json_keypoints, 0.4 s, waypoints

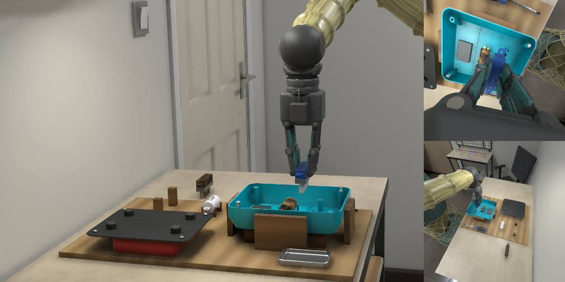R 563 38 1007, 0 0 -100, -100 6 0, 20. Base. Camera 394 1362 1339, 25 -95 -20, -97 -25 -4
{"arm": {"points": [562.8, 38.0, 1127.4, 583.2, 37.0, 1007.4, 543.0, 39.3, 1007.3]}, "base": [0.0, 0.0, 0.000]}

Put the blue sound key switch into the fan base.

{"arm": {"points": [546.5, 39.1, 1107.9, 557.1, 38.6, 988.0, 536.8, 39.8, 987.9]}, "base": [0.0, 0.1, 0.000]}
